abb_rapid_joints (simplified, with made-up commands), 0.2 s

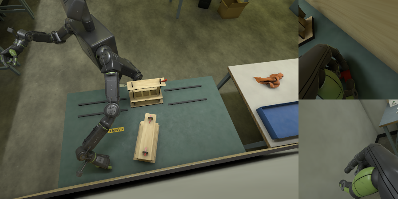R joints 31 42 -10 122 52 -58 88, 529 -169 331, 37 88 -31, 92 -38 1, 7, tips 15 31 125, 15 62 125, 6 44 74, -10 40 66, -22 39 59. L joints 53 52 -58 46 36 -87 131, 462 650 -4, 18 15 -97, 67 -75 0, 10, tips 18 -29 106, 18 -64 108, 6 -44 67, -10 -42 59, -22 -41 53. Torso joints 439. Base. Camera 275 825 1050, -32 -32 -89, -76 65 4
T_ROB_R: MoveAbsJ [30.6,42.4,-9.6,122.5,51.9,-58.0,87.8], v10, fine, tool0;
T_ROB_R: g_MoveTo 7.1;
T_ROB_R: Set_thumb [14.9,30.8,124.6];
T_ROB_R: Set_index [15.3,62.1,125.3];
T_ROB_R: Set_middle [6.5,43.8,73.9];
T_ROB_R: Set_ring [-9.9,40.1,66.1];
T_ROB_R: Set_little [-21.6,39.3,59.2];
T_ROB_L: MoveAbsJ [52.8,52.5,-58.2,45.7,36.0,-87.0,131.4], v10, fine, tool0;
T_ROB_L: g_MoveTo 10.2;
T_ROB_L: Set_thumb [18.0,-28.9,106.4];
T_ROB_L: Set_index [18.1,-63.7,108.0];
T_ROB_L: Set_middle [6.2,-44.5,66.6];
T_ROB_L: Set_ring [-9.7,-41.6,58.8];
T_ROB_L: Set_little [-21.6,-41.0,53.5];
Set_torso [439.4];
Set_base [0.0,0.0,0.0];

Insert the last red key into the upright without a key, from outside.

T_ROB_R: Set_thumb [15.0,30.9,124.6];
T_ROB_R: Set_index [15.0,62.6,125.4];
T_ROB_R: Set_middle [6.4,43.7,73.9];
T_ROB_R: Set_ring [-10.0,40.1,66.1];
T_ROB_R: Set_little [-21.2,39.1,59.7];
T_ROB_L: MoveAbsJ [52.8,52.9,-58.0,46.6,36.1,-87.6,131.4], v20, fine, tool0;
T_ROB_L: g_MoveTo 6.7;
T_ROB_L: Set_thumb [17.5,-30.5,105.6];
T_ROB_L: Set_index [18.0,-60.3,107.2];
T_ROB_L: Set_middle [6.3,-44.6,66.6];
T_ROB_L: Set_ring [-9.7,-41.7,58.5];
T_ROB_L: Set_little [-21.0,-40.2,54.1];
Set_base [-0.2,0.0,0.0];
